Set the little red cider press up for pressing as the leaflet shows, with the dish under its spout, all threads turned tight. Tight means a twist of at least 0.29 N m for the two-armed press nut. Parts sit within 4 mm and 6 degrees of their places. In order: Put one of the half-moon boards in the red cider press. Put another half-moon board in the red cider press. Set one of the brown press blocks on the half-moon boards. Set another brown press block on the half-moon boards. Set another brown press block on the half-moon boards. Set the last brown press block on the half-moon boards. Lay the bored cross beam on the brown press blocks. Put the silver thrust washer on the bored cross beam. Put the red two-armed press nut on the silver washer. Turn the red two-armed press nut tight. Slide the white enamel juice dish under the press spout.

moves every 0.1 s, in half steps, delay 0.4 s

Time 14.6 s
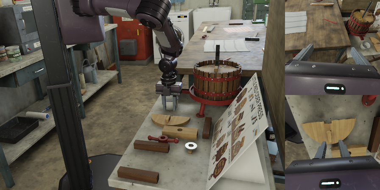C524 R520639515500600500594500466035e506520460 L517563669572557461453500412110e410473677

hold
hold
hold
R500498500
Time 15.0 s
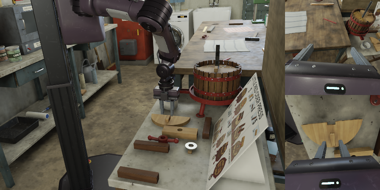C524 R518643517500600500594500466035e506524462 L517563669572557461453500412110e410473677

hold
R500498500
hold
hold
R499500499
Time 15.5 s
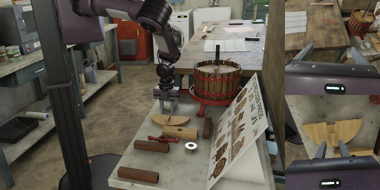C524 R518643517500600500594500466035e506524462 L517563669572557461453500412110e410473677

R499510499
R499528499
R499538499
R500538497
R499528499500498500471
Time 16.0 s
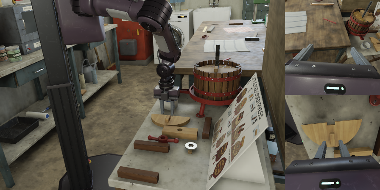C524 R518643517500600500594500466035e507524462 L517563669572557461453500412110e410473677

R499512499
R499502499
Re496506496
hold
